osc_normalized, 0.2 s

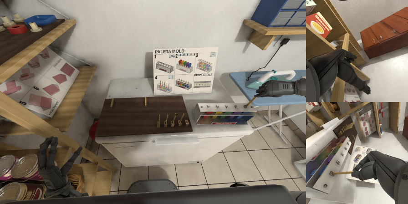R 462 -524 198, 48 1 -88, 20 97 12, 0, tips 13 33 105, 15 43 106, 5 37 55, -8 35 48, -18 35 43. L 262 269 215, 99 -15 6, 1 -30 -95, 81, tips 13 10 103, 18 -89 104, 3 -90 105, -11 -90 102, -24 -88 86. Base. Head -3 50. Camera 127 -6 587, 64 -3 -77, -5 -100 0

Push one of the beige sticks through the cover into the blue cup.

[0.001, 0.000, -0.172, 0.001, 0.001, 0.031, 1.00, 0.000, 0.000, 0.000, 0.000, 0.000, 0.000, 0.000, 0.000, 0.000, 0.000, 0.000, 0.000, 0.000, 0.000, 0.000, 0.000, 0.000, 0.000, 0.000, 0.000, 0.000, -1.00, 0.000, 0.000, 0.000, 0.000, 0.000, 0.000, 0.000, 0.000, 0.000, 0.000, 0.000, 0.000, 0.000, 0.000, 0.000, 0.000, 0.000, 0.000, 0.000, 0.000]
